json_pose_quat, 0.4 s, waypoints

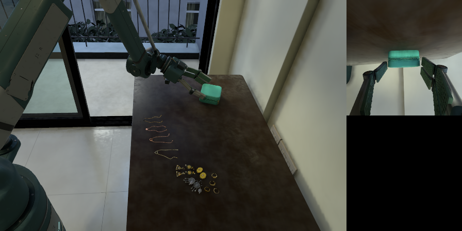R 726 648 53, 85 -27 -45, 32 94 6, 110. Camera 451 -362 806, 9 73 -68, 100 -8 5
{"arm": {"position": [0.726, 0.648, 0.053], "rotation": [0.522, 0.154, 0.836, -0.063], "gripper": 0.110}}

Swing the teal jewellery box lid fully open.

{"arm": {"rotation": [0.521, 0.154, 0.837, -0.062], "gripper": 0.097}}
